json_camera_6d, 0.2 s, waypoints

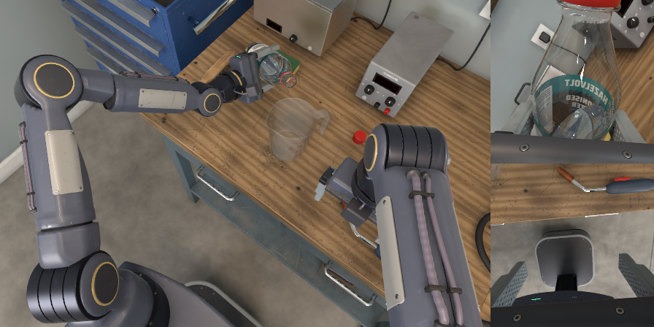R 178 86 601, 0 43 90, 78 56 -27, 110. L 77 -252 900, 77 -47 42, 19 81 56, 71. Camera 1683, 0 -43 -90
{"right": {"position": [0.178, 0.086, 0.601], "rotation": [0.620, -0.709, 0.335, 0.785, 0.561, -0.265], "gripper": 0.110}, "left": {"position": [0.077, -0.252, 0.900], "rotation": [0.605, 0.356, -0.713, 0.188, 0.806, 0.562], "gripper": 0.071}}

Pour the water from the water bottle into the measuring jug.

{"right": {"position": [0.178, 0.086, 0.601], "rotation": [0.620, -0.710, 0.335, 0.785, 0.561, -0.264], "gripper": 0.110}, "left": {"position": [0.076, -0.249, 0.920], "rotation": [0.621, 0.439, -0.649, 0.155, 0.743, 0.651], "gripper": 0.062}}
